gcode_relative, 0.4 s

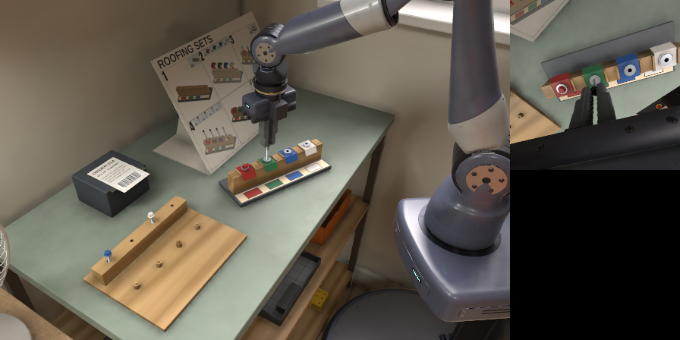R 448 -202 123, 0 -3 -100, -88 -48 1, 9. Base. Camera 554 616 672, -8 -79 -61, -100 9 1

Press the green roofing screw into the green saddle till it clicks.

G91 G1 X0.5 Y-0.1 Z-5.1 A0.0 B0.0 C0.0 S0.0
